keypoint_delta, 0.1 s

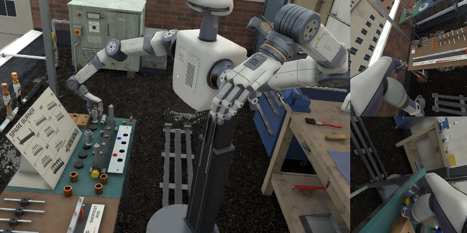R -364 966 1542, 14 91 -38, 94 0 35, 13, tips 15 27 124, 15 66 125, 6 43 74, -10 40 66, -21 39 59. L 171 337 613, 0 100 0, 87 0 49, 96, tips 15 12 123, 21 -106 124, 4 -106 125, -13 -107 122, -28 -104 102. Base. Camera 1832, 5 52 86, 99 -10 0

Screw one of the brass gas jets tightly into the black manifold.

R500500500507500503493500498t500505500i500495500m500500500r500500500l500500500 L500500500 B500500500
